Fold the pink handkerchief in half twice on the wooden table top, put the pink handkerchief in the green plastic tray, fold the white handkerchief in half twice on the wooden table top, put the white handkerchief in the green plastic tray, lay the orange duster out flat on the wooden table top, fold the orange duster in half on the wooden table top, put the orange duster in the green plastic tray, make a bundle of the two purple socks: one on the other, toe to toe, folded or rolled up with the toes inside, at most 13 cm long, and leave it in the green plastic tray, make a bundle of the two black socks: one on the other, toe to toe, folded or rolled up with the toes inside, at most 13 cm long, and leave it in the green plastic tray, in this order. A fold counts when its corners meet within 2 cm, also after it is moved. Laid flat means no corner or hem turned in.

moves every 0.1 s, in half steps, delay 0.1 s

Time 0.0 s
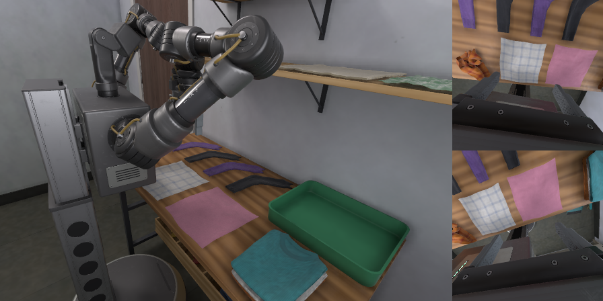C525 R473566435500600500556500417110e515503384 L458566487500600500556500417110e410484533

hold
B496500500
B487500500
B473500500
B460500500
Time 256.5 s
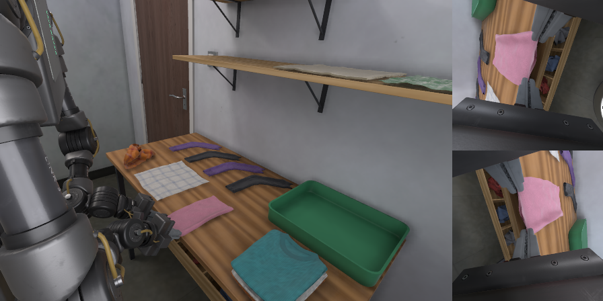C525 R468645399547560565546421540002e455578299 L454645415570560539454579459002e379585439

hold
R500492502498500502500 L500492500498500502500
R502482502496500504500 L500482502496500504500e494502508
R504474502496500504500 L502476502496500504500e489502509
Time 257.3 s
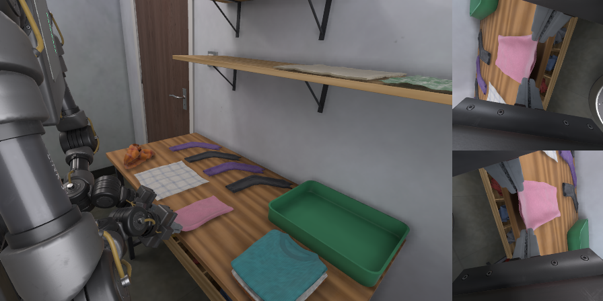C525 R469638400544565562550425544002e459576298 L455638416567566536450575456002e376585441

R515468513494500508500 L515468513494500508500e488502501
R521466519493500510500 L521466517492500507500e492500501
R525468524491500509500 L525466522491500509500e496500502
R530468528491500509500 L530466526491500509500e500500500
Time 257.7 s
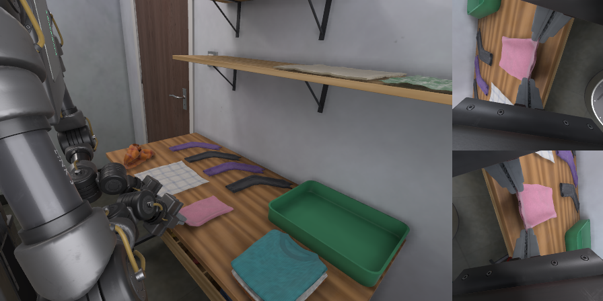C525 R472632402540570559553430547002e464575298 L458632419563570533447570453002e375585442

R532470528491498509500 L532470528491500509500e504500498
R536474530491500511500 L536476530494500508500e508500497
R538478532491500511500 L538478532494500508500e512498499
R540484535491500509500 L540484535492500507500e517496509
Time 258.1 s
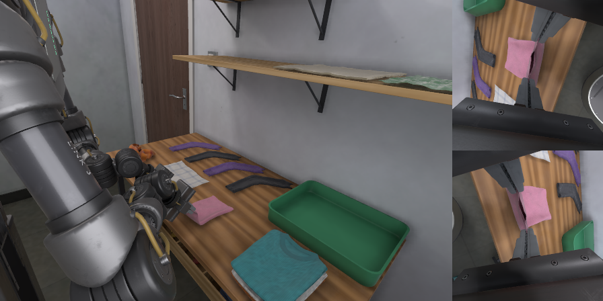C525 R479626408536576555558436551002e471572302 L465627425559576529442564449002e375585442

R540488535491498509500 L540488537490500507500e519494521
R538492534491500509500 L540492537490502507500e517496523
R536496532491500509500 L536494532492502507500e511496515
R530500528492500507500 L534498528492502505500
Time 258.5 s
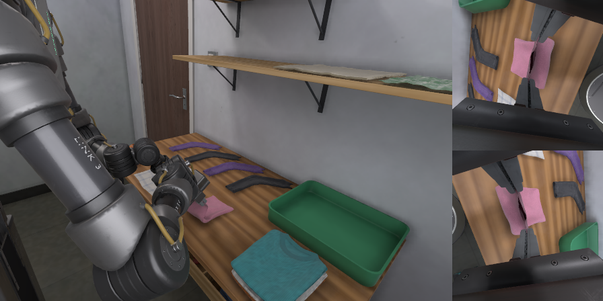C525 R487624415531581550562443554002e475572310 L473624432554581523439557446002e379584445

R528500526494498508500 L530498526492500505500
R525502522494500508500 L527502524494500506500
R525504522496500506500 L525502522494502504500
R523504519496500504500 L523506519494502504500
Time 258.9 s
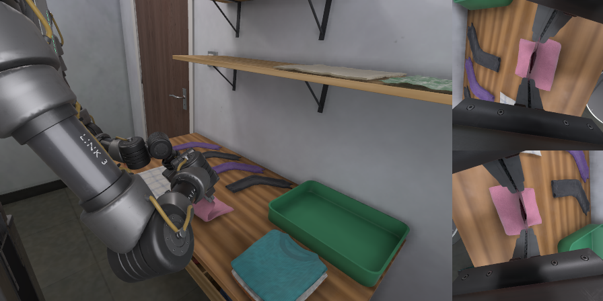C525 R493624421526584547564449557002e475572319 L479624437551584519436552443002e380584444

R521506517496500504500 L519506517494500504500
R517506515496500506500 L517506515496500504500
R513506513 L515504513
R509502509498500502500
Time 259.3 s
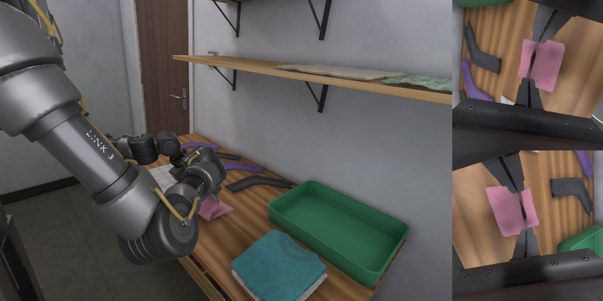C525 R497625424524586544566452558002e476572325 L483626440549586516434548442002e381584440

hold
hold
L500500500
R498500500 L500500500498500502500
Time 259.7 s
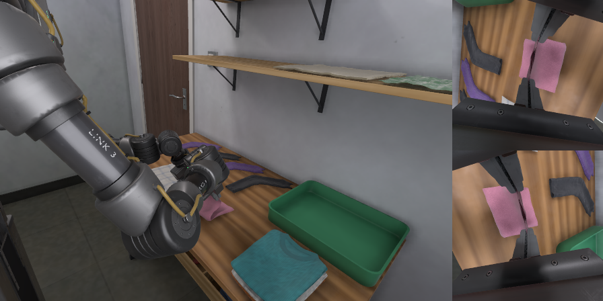C525 R498625425523587544566453558002e477571327 L484626441549586516434548442002e382584439

hold
hold
hold
hold
Le501500514
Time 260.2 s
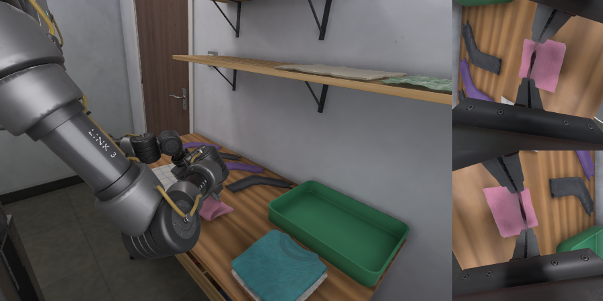C525 R498625425523587544566453558002e477571327 L484626441548586515434547441002e382584439

Le499498540
Le500496558
L500500502e502492562
Le504492556
